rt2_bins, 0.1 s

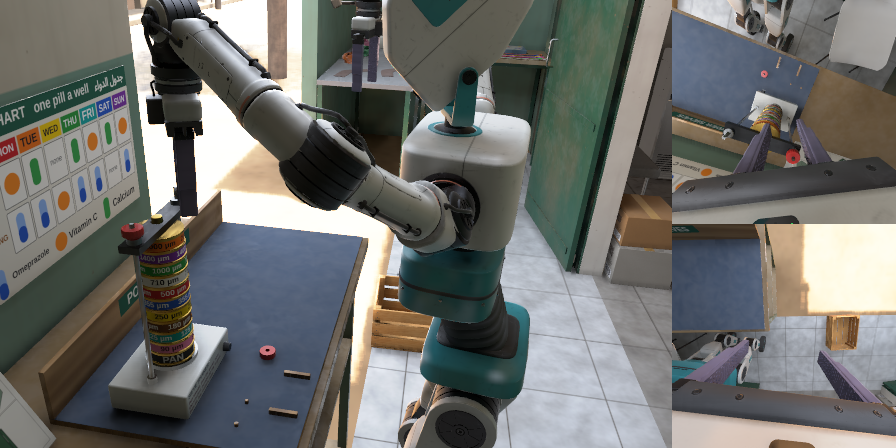R 373 -414 1279, 0 0 -100, 0 -100 0, 128. L 405 393 1247, 1 1 -100, -61 79 0, 48. Base. Camera -65 1078 1596, 29 -86 -43, -94 -33 3

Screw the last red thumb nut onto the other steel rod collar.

0 128 128 128 128 128 128 0 117 117 124 128 127 160 160 128 128 128
